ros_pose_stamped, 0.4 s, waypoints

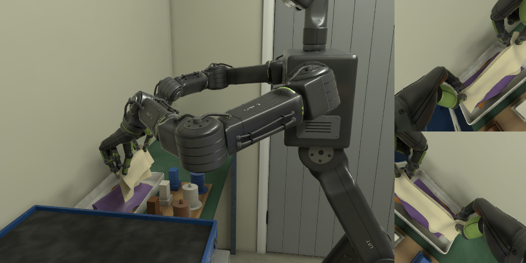R 557 -15 148, 0 0 -100, 98 18 -1, 0, tips 13 39 123, 25 53 126, 7 54 126, -10 43 56, -22 42 50. L 555 175 148, 0 0 -100, -98 19 0, 2, tips 15 -34 125, 25 -51 126, 6 -51 127, -10 -43 56, -22 -42 51. Base. Camera 151 1067 532, 19 -94 -28, -98 -19 -2
right_pose: {position: {x: 0.5568, y: -0.0150, z: 0.1475}, orientation: {x: -0.639, y: -0.769, z: 0.003, w: 0.001}}
right_gripper: {position: 0.0000}
right_thumb: {thumb_x: 0.0134, thumb_y: 0.0390, thumb_z: 0.1233}
right_index: {index_x: 0.0249, index_y: 0.0528, index_z: 0.1256}
right_middle: {middle_x: 0.0074, middle_y: 0.0540, middle_z: 0.1263}
right_ring: {ring_x: -0.0102, ring_y: 0.0432, ring_z: 0.0559}
right_little: {little_x: -0.0219, little_y: 0.0419, little_z: 0.0504}
left_pose: {position: {x: 0.5549, y: 0.1748, z: 0.1483}, orientation: {x: 0.635, y: -0.772, z: -0.001, w: 0.001}}
left_gripper: {position: 0.0023}
left_thumb: {thumb_x: 0.0148, thumb_y: -0.0336, thumb_z: 0.1247}
left_index: {index_x: 0.0246, index_y: -0.0513, index_z: 0.1260}
left_middle: {middle_x: 0.0064, middle_y: -0.0507, middle_z: 0.1268}
left_ring: {ring_x: -0.0101, ring_y: -0.0430, ring_z: 0.0559}
left_little: {little_x: -0.0219, little_y: -0.0419, little_z: 0.0510}
base: {forward: 0.0000, left: 0.0000, turn_left: 0.000}

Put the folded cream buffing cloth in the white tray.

right_pose: {position: {x: 0.5635, y: -0.0075, z: 0.0910}, orientation: {x: -0.639, y: -0.769, z: 0.020, w: 0.018}}
right_thumb: {thumb_x: 0.0198, thumb_y: 0.0740, thumb_z: 0.1041}
right_index: {index_x: 0.0183, index_y: 0.0328, index_z: 0.1154}
right_middle: {middle_x: 0.0038, middle_y: 0.0321, middle_z: 0.1131}
right_ring: {ring_x: -0.0107, ring_y: 0.0427, ring_z: 0.0555}
right_little: {little_x: -0.0212, little_y: 0.0411, little_z: 0.0510}
left_pose: {position: {x: 0.5631, y: 0.1802, z: 0.0923}, orientation: {x: 0.635, y: -0.772, z: -0.016, w: 0.017}}
left_gripper: {position: 0.0000}
left_thumb: {thumb_x: 0.0198, thumb_y: -0.0741, thumb_z: 0.1045}
left_index: {index_x: 0.0171, index_y: -0.0289, index_z: 0.1148}
left_middle: {middle_x: 0.0038, middle_y: -0.0286, middle_z: 0.1126}
left_ring: {ring_x: -0.0102, ring_y: -0.0437, ring_z: 0.0553}
left_little: {little_x: -0.0215, little_y: -0.0418, little_z: 0.0510}
base: {forward: 0.0000, left: -0.0002, turn_left: 0.000}
